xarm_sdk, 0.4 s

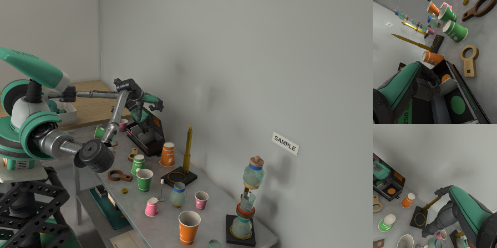R 513 -257 1123, 20 5 -98, 97 13 21, 96, tips 15 -12 123, 23 106 124, 6 106 125, -10 41 66, -21 39 60. L 657 32 858, 39 -8 -92, -1 100 -9, 6, tips 15 -35 124, 23 -55 126, 6 -56 125, -10 -43 56, -22 -42 51. Base. Camera -205 -1459 1795, 55 70 -45, 81 -57 10
right.set_servo_cartesian([512.9, -257.5, 1122.5, 167.9, -1.4, 97.7])
right.set_gripper_position(850)
right.move_thumb(15.0, -12.3, 123.0)
right.move_index(23.2, 105.5, 124.3)
right.move_middle(6.1, 106.3, 125.3)
right.move_ring(-9.7, 40.5, 66.3)
right.move_little(-21.1, 39.1, 59.8)
left.set_servo_cartesian([657.1, 32.2, 858.3, -174.5, 23.0, -177.2])
left.set_gripper_position(52)
left.move_thumb(14.8, -34.9, 124.3)
left.move_index(23.2, -55.3, 126.0)
left.move_middle(6.3, -56.2, 125.3)
left.move_ring(-10.5, -42.9, 56.2)
left.move_little(-22.1, -42.1, 50.8)
base.move(0.0, 0.0, 0.0)

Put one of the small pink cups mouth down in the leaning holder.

right.set_servo_cartesian([513.0, -257.2, 1122.3, 167.9, -1.4, 97.7])
right.move_thumb(14.9, -12.0, 123.1)
right.move_index(23.1, 105.6, 124.3)
right.move_middle(5.9, 106.3, 125.3)
right.move_ring(-9.8, 40.7, 66.2)
right.move_little(-20.6, 39.1, 59.2)
left.set_servo_cartesian([653.1, 32.0, 870.2, -174.5, 22.9, -177.2])
left.set_gripper_position(146)
left.move_thumb(14.8, -30.2, 124.3)
left.move_index(23.1, -63.1, 126.0)
left.move_middle(6.3, -62.0, 125.3)
left.move_ring(-9.9, -39.7, 62.9)
left.move_little(-21.4, -39.3, 56.8)
base.move(0.0, 0.1, 0.0)
